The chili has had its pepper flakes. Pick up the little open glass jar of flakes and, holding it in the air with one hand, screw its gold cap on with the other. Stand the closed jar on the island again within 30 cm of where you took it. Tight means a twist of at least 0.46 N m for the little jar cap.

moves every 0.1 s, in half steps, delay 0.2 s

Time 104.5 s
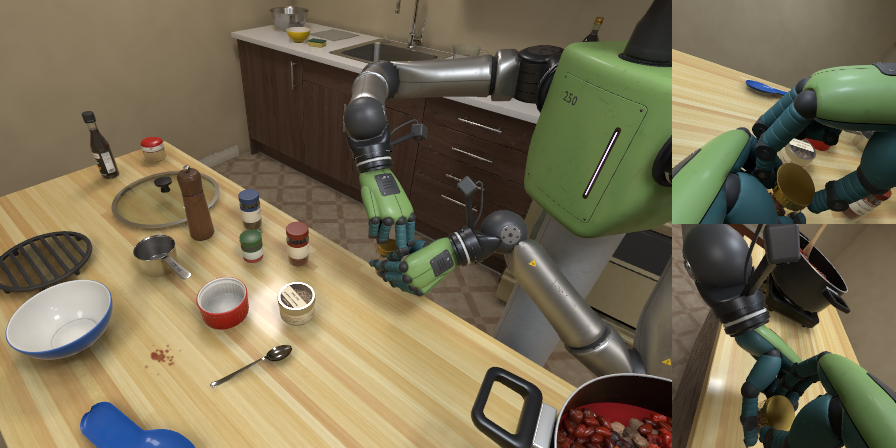C538 R526614381496600495536497407031t520522624i523568625m506568624r490543556l478542551e531575486 L523624379428550548556500583018t515485623i517451625m506454561r490457556l478458551e630649338

hold
R504500501t500528492i498488497m500490497
R500500503t500510498i499496499m500496499
R498500503t501500500i500501500m500501500 Lt503465491i506531482
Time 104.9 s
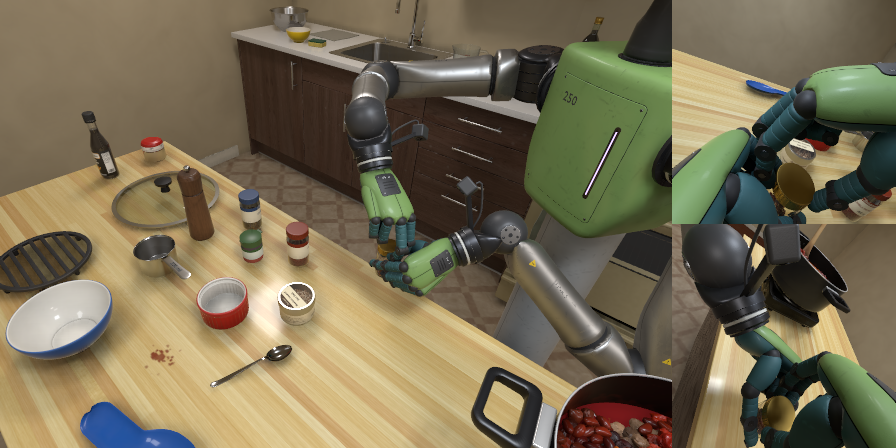C538 R526614381496600495536497407031t519522624i523568625m505568624r490543556l478542551e531575486 L523624379428550548556500583018t515485623i517451625m506454561r490457556l478458551e630649338

R498500503t501500500
Rt501500500i500501500
Rt500500499i500501500m500501500
Rt500496499i500505500m500505500r500500501
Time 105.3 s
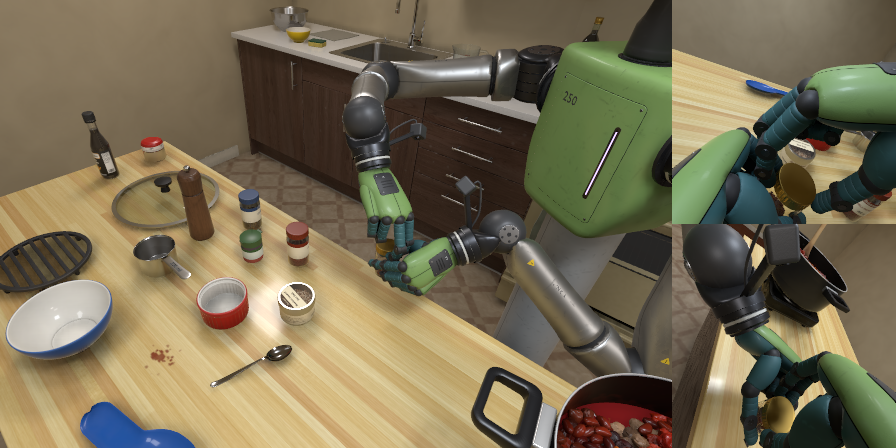C538 R526613381497600495536497407036t519519625i523570625m505569625r490543556l478542551e531576487 L522624379428551548555500583018t515485623i517451625m506455561r490457556l478458551e629649338

Rt498497499i500505500m501507500r500499502l500500503
Rt497499500i500503500m501508501r500498506l500499504
R499496502t497498500i500504500m501511501r500499504l501497504
R499474502t498499500m501511501l501498505e497480500
